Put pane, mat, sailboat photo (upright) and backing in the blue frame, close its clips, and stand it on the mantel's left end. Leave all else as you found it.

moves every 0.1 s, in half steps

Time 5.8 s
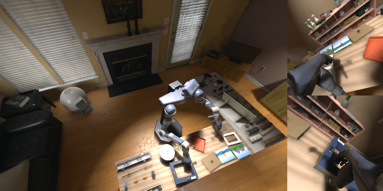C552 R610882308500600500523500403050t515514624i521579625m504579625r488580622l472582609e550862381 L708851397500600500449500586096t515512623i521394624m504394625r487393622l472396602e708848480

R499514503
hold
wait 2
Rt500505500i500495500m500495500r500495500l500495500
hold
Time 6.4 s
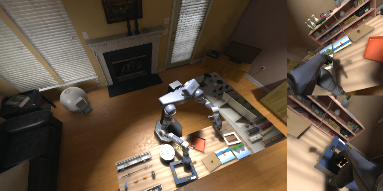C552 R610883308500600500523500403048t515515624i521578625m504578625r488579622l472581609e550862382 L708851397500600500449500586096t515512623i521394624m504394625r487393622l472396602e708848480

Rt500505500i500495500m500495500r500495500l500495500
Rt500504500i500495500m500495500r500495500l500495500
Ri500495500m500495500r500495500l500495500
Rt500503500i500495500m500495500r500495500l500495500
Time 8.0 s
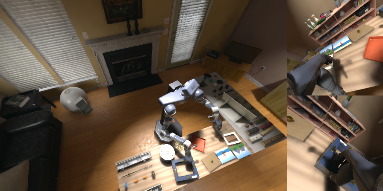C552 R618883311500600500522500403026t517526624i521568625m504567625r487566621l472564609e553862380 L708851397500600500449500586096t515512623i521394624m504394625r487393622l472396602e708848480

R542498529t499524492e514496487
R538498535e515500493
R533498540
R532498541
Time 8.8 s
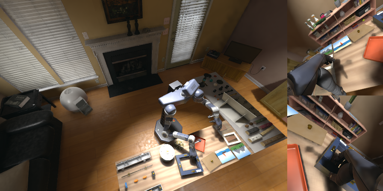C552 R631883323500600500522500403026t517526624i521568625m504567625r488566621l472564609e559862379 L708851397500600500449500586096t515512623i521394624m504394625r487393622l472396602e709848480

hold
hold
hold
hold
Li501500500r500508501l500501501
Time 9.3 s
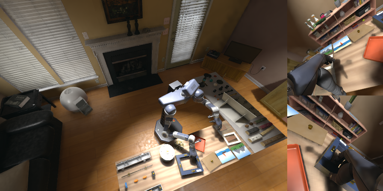C552 R632883324500600500522500403026t517526624i521568625m504567625r488567622l472564609e559862379 L708851397500600500449500586096t515512623i521394624m504394625r487394622l472396602e708848480

Li502500500m501500500r500538496l502520507
Lm502500500r502562471l505552498
Rt498524492r500497499 Li502500500r502551451l507561471
Lr503523453l505538452
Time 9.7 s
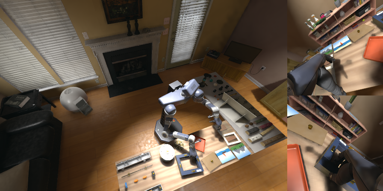C552 R631883324500600500522500403026t516526624i521568625m504567625r487567622l472564609e559862379 L708851397500600500449500586096t515512623i524395624m506394625r490459582l478459587e709848480

Ll502511465
Ll500499484
Lr500500498
Rt498512497i500493498m500496499r500499500 L510504508500502500500t500492501i500511501m500508500r500500499l500500497
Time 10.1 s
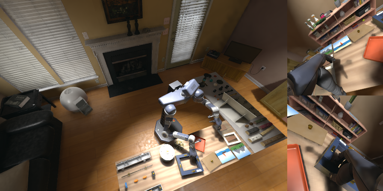C552 R631883324500600500522500403026t516526624i521568625m504567625r487567622l472564609e559862379 L708851397500600500450500586096t515512623i524395625m506394625r490460567l479461561e709848480

Rt501500500i500499500m500499500r500499500 L534516522500506500500t500488501i500515501m500512500
R499498503t500499500i500502500m500502500r500501500l500502500 L551524534500508500500t500487501i500513500m500512500
Rt500498500i500503500m500503500r500503500l500503500 L557528538499508498500t500488500i500511500m500512500
R499484503t500497500i500504500m500504500r500504500l500505500 L559528537497508499500t500487500i500512500m500512500e466512546
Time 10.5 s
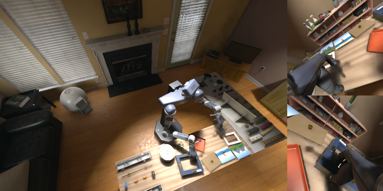C552 R631883324500600500523500403032t516523625i521571625m504570625r487569622l472566609e559862379 L719857404500600500455500589068t515495624i524414625m506411625r490460566l478461560e702852488

R498460501t499492500i500507500m500507500r500508500l500511500 L558528535497508499500t500488500i500512500m500512500e469508543
R495446498i500506500m500507500r500508500l500513500 L553526535494508496500t500488500i500512500m500512500
R487442495502498499500 L548524533491508495500t500490500i500512500m500512500
R465450481503494497500 L543522531487508495500t500491500i500505500m500512500
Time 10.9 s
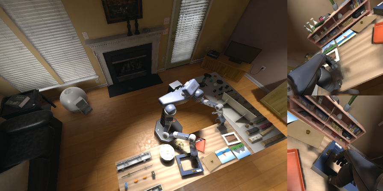C552 R630871323501600501524500403046t516516625i521577626m503577626r487577622l472579609e560859374 L731863411502600494460506592037t515481624i524430626m506427625r490460566l478461560e694854496

R432466461501490493500e459496501 L539518528481506493500t500492500i500504500m500505500
R409480449502490490500e445500514 L534516526479506492500t500497500m500504500e438536493
R404482447504488489500 L529514524478506490500t500497500e433542473
R405482446504488489500t500501500 L528514523476504491500t500494499i499504499m500505499r500500499e436538465
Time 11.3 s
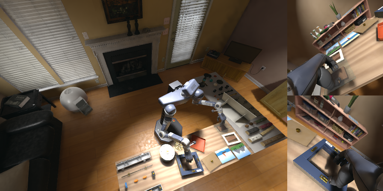C552 R611866312507600503532501405047t515516625i521577626m503578626r487578622l472580609e550859376 L739867416507597478465523591028t515475625i524432626m506432625r490460566l478461560e681862495

R407482445504488489500 L530516524476504491500t500498500i500501500m500501500e447532465
R407482445505488491500 L530516524475506489500e456524465
R406480448503488492500 L530516524474506490500e465518467
R406480448502488490500 L531516525474504492500i500499500e476512471
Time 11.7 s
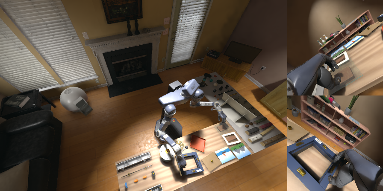C552 R591862300514599507541501409046t515517625i521577626m503578626r487578622l472580609e541856375 L746870420512590459470543585025t515473624i524433626m506433625r490460566l478461559e670867488

R408482447502488490500 L531518525476504491500e487510475
R407482445503488492500 L530516524475504489500e494506481
R408482447505488491500 L527514521476504491500e500504485
R418482454503488492500 L522512519481504493500e506502489
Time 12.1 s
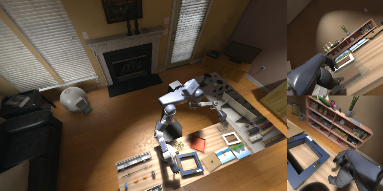C552 R572859288520597512549501413046t515517625i521577626m503578626r487578622l472580609e533848370 L753873424517581443476559577026t515473625i524433625m506433625r490460566l478461559e669869483

R436486465501492493500 L517510514486504493500e507500492
R460492481500496496500 L511506510489502496500
R484496494
hold
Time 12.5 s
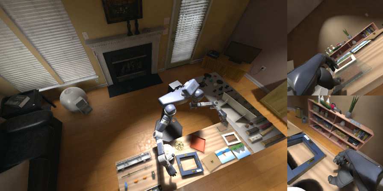C552 R565857284523596513552500415046t515517625i521577626m503578626r487578622l472580609e531843366 L755874426518576438479564573026t515473625i524433625m506433625r490460566l478461559e670869482

hold
hold
hold
hold
L498512501495498498500
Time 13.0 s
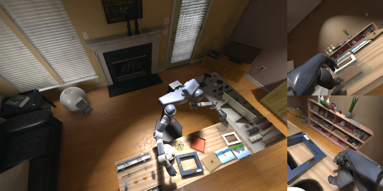C552 R565857284522597513552500414046t515517625i521577626m503578626r487578622l472580609e531843366 L755875425518576438479565573026t515473625i524433625m506433625r490460566l478461559e669869482

L498528501489498496500
L497546499481496493500e480508470
L497558497474496492500e479508463
L495562494475496494500
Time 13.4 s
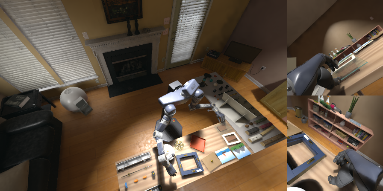C552 R565857284522597513552500414046t515517625i521577626m503578626r487578622l472580609e531843366 L754885424523565428480576562026t515473625i524433625m506433625r490460566l478461559e665870477

L498552490480496494500
L504530480488498497500
L508508474
L508500474500500500500r500500501
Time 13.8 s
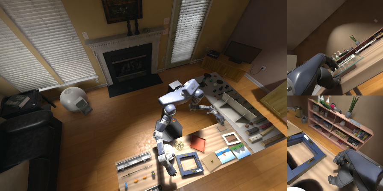C552 R565857284522597513552500414046t515517625i521577626m503578626r487578622l472580609e531843366 L755890419525559423481581556025t515473624i524433625m506433625r490460566l478461559e666871475

L506500480
Lt500502500
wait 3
Lt500503500
hold
Lt500503501
hold
hold
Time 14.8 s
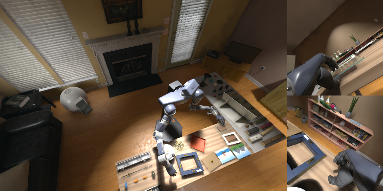C552 R565857284522597513552500414046t515517625i521577626m503578626r487578622l472580609e531843366 L756890417526559423481581556025t515473624i524433625m506433625r490460566l478461559e667870475

L501500502t500496500i500505500m500505500
Lt500495500
Lt500495500i500505500m500505500
L499498503t500496500i500505500m500505500
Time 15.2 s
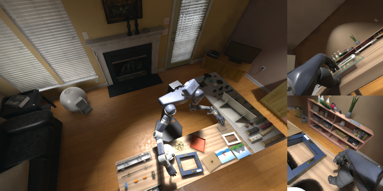C552 R565857284522597513552500414046t515517625i521577626m503578626r487578622l472580609e531843366 L756890417526559423481581556015t515468625i524438626m506439626r490460566l478461559e667870475

Lt500496500i500505500m500505500
Lt500495500i500506500m500505500
Lt500495500i500506500m500505500
Lt500499500i500506500m500506500
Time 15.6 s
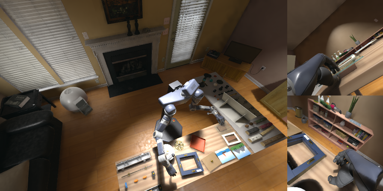C552 R565857284522597513552500414046t515517625i521577626m503578626r487578622l472580609e531843366 L756890418526559423481581556007t515465625i524444626m506444626r490460566l478461559e666870475

Lt500495498i499503499m500503498r500500499
Lt501486495i498505497m500505496r500500497l501499498
Lt502478492i498507496m500508495
Li498509496m499510495r500500497l501500497
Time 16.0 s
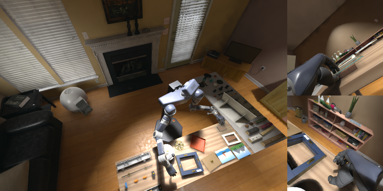C552 R565857284522597513552500414046t515517625i521577626m503578626r487578622l472580609e531843366 L756890418526558423481581555003t516462624i524444625m506443626r490460564l479460558e667870475

L501500502r500500497l500500498
L501496502500500500500t501484494i498510496m499512494r500500497l500500498
L501488502t502484494r500500497l500500498
L500480500500500500500r500500497l501499498
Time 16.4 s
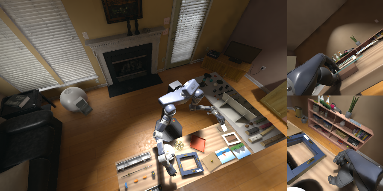C552 R565857284522597513552500414046t515517625i521577626m503578626r487578622l472580609e531843366 L756888417526558423482582555001t515461623i524445625m506445625r491460560l479460555e666870475

L500470500
L501462497497500499500r500499497l500499498
L502456495
L503452492497500499500
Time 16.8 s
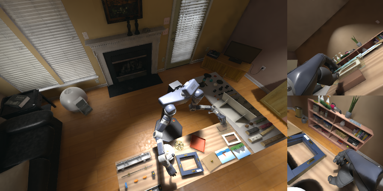C552 R565857284522597513552500414046t515517625i521577626m503578626r487578622l472580609e531843366 L756879416526557422482582554000t515459623i524445625m506446625r491459557l479459552e666871475

L502444490496500500500i497510496r499499499l500499499
L504438489
L504442489497500499500
L503456492t502488495r500498499l500500499
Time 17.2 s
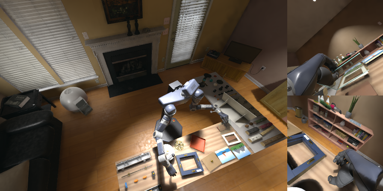C552 R565857284522597513552500414046t515517625i521577626m503578626r487578622l472580609e531843366 L757867413527555421482583552000t515458623i523445625m506446625r490458556l478458551e667870475

L502474495497500499500
hold
hold
hold
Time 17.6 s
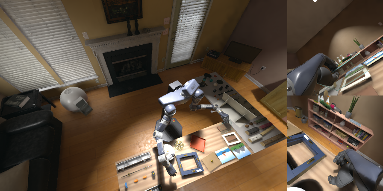C552 R565857284522597513552500414046t515517625i521577626m503578626r487578622l472580609e531843366 L758865413527555421483584552000t515458622i523445625m506446625r490457556l478458551e668870475

L493492485503500501500
L485484463507500501500
L476476436512502503500t501489496i498511496
L466468416518502505500e508498503
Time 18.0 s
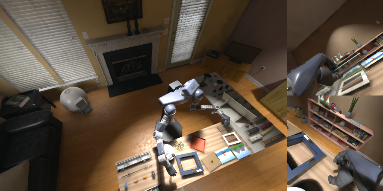C552 R565857284522597513552500414046t515517625i521577626m503578626r487578622l472580609e531843366 L754862402525561425481579558000t515458622i523445625m506446625r490457556l478458551e668870474

L464462406520502504500
L463460405518500505500
L461460404518500505500
L460462406518502505500
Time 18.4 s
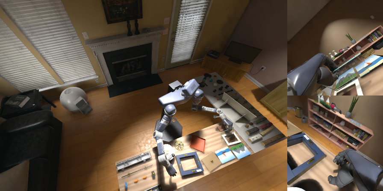C552 R565857284522597513552500414046t515517625i521577626m503578626r487578622l472580609e531843366 L746854381521572434479569569000t515459622i523446625m506446625r490457556l478458551e674869474

L457466410515502504500
L450472413512502503500
L441478419510502502500
L435482424508500503500
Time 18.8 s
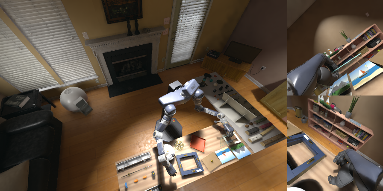C552 R565857284522597513552500414046t515517625i521577626m503578626r487578622l472580609e531843367 L734849362518579441479561576000t515459622i523446625m506446625r490457556l478458551e685865469

L427488430505500502500
L420494435503502501500
L415498438e502498466
L413498439499502498500
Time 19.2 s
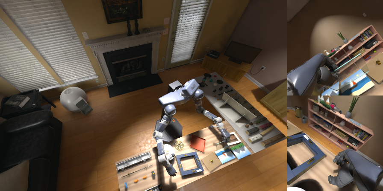C552 R565857284522597513552500414046t515517625i521577626m503578626r487578622l472580609e531843367 L716848347517580443479560578000t515459622i523446625m506446625r490457556l478458551e687864461

L414498440499502498500
L412500441500502500500
L412500441
L411500444497502499500
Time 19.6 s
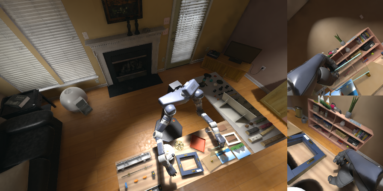C552 R565857284522597513552500414046t515517625i521577626m503578626r487578622l472580609e531843366 L697848333517580443481559578000t515459622i523446625m506446625r490457556l478458551e685864451

L409502449
L408502456495502498500
L405504464490502498500
L401506470488502497500t501489496i498511495e471500476
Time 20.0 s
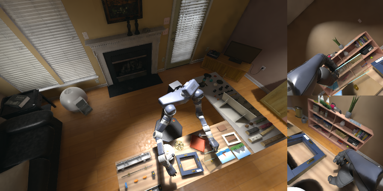C552 R565857284522597513552500414046t515517625i521577626m503578626r487578622l472580609e531843367 L676849323517577439483563575000t515459622i523446625m506446625r490457556l478458551e680863443

L397508476488502497500
L397508481485502496500
L397510485484502494500
L395510486484502494500
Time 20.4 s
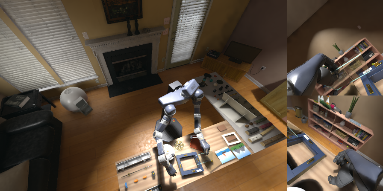C552 R565857284522597513552500414046t515517625i521577626m503578626r487578622l472580609e531843367 L653851318519570431487572569000t515459623i523446625m506446625r490457556l478458551e672864439

L395510486485502496500
L395510486483502497500
L395510486482502495500
L399508486485502496500e469478455
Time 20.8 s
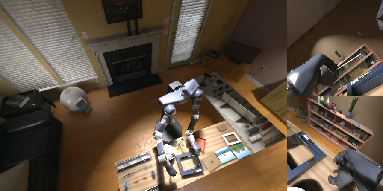C552 R565857284522597513552500414046t515517625i521577626m503578626r487578622l472580609e531843367 L629854314521561423490579560000t515459623i523446625m506446625r490457556l478458551e663862432

L418506489488502497500
L442504493490502498500
L471502498
L492498501
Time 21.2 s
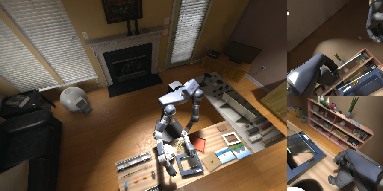C552 R565857284522597513552500414046t515517625i521577626m503578626r487578622l472580609e531843367 L618855312521556420492583556000t515459623i523446625m506446625r490457556l478458551e659859426

Lt501490497m500510495
hold
hold
hold
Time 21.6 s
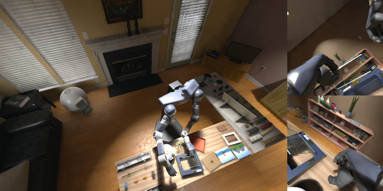C552 R565857284522597513552500414046t515517625i521577626m503578626r487578622l472580609e531843367 L618855312520556420492583556000t515460623i523447625m507446625r490457556l478458551e659859426

L500506500
L501514497498498501500
L500522496
L498528495498498501500
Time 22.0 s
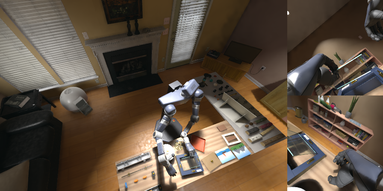C552 R565857284522597513552500414046t515517625i521577626m503578626r487578622l472580609e531843367 L618859311521556420491583555000t515460623i523447625m507446625r490457556l478458551e658858426

L498528496
L498524501
L496516502
L495508502501502502500
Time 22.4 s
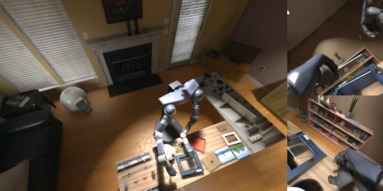C552 R565857284522597513552500414046t515517625i521577626m503578626r487578622l472580609e531843367 L617863310521556420491583555000t515460623i523447625m507446625r490457556l478458551e657858425

L497504503501504502500
L503506503499504503500
L509506500498506505500
L515508500499508507500
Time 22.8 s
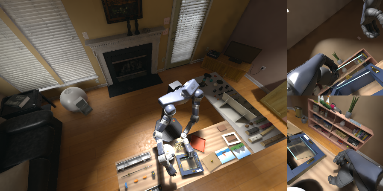C552 R565857284522597513552500414046t515517625i521577626m503578626r487578622l472580609e531843367 L618865309516556419491583555000t515460623i523447625m507446625r490457556l478458551e658859426

L517508499499510507500
L514508498498510505500
L510502489
L509500481501502502500
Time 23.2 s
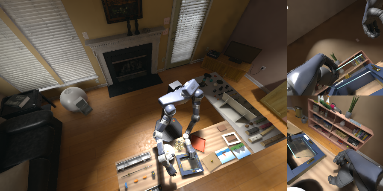C552 R565857284522597513552500414046t515517625i521577626m503578626r487578622l472580609e531843367 L621867307510556418491583555000t515460623i523447625m507446625r490457556l478458551e661859427

L505502487i498509496m498510494
L504508498
L502512505
L502508505
